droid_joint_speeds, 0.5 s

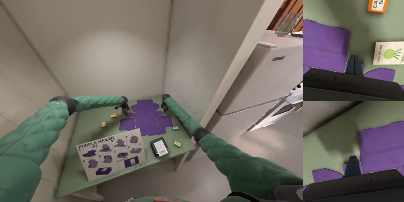R joints 40 15 -36 58 33 -87 -71, 920 -218 45, 0 0 -100, -100 -1 0, 0. L joints 74 24 -114 59 93 -56 -52, 915 212 43, 0 0 -100, 100 1 0, 0. Torso joints 929. Base. Head -5 41. Camera 151 -6 915, 74 -6 -67, -8 -100 0

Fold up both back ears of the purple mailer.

[0.00, 0.00, 0.00, 0.01, 0.00, 0.00, 0.00, 1.00, 0.00, 0.00, 0.00, 0.01, 0.00, 0.00, 0.01, 0.95, 0.000, 0.000, 0.000, 0.000, 0.00, 0.00]
